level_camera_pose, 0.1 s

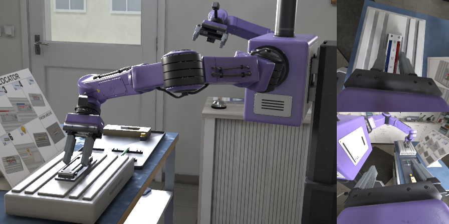R 154 145 1791, -26 32 -91, -96 -22 20, 94. L -231 412 1166, -13 78 -61, -98 0 20, 38. Camera 1364, 1 23 97, 100 -2 0
R538536698474532409404478520094 L442603541487578439402500520038

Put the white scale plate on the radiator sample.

R538536698474532409405478520094 L442603541487578439402500520049
